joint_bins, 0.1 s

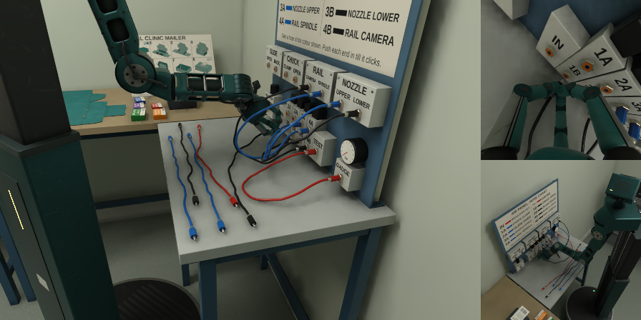R joints 39 7 79 52 -64 37, 516 -233 63, 66 -38 -65, -38 -91 14, 0, tips 0 -11 149, 0 0 145, -11 6 150. Torso joints 828. Base. Camera -360 -697 444, 73 50 -46, 57 -82 2

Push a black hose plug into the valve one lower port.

127 133 124 126 126 135 17 128 128 128 128 128 128 128 128 128 128 128 128 128
